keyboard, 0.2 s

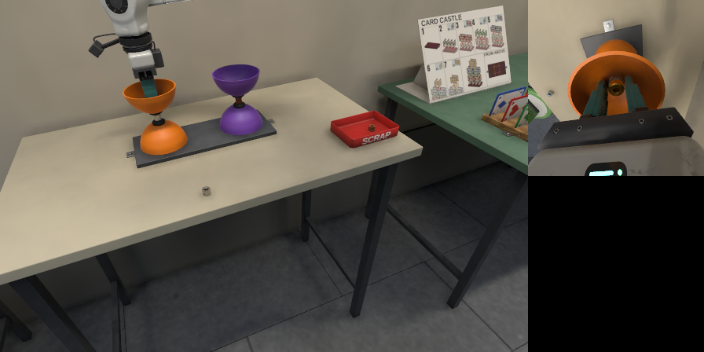R -291 323 746, 0 100 0, -36 0 93, 33. Base. Camera 461, -3 61 79, 100 5 0

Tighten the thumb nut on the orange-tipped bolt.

> q24
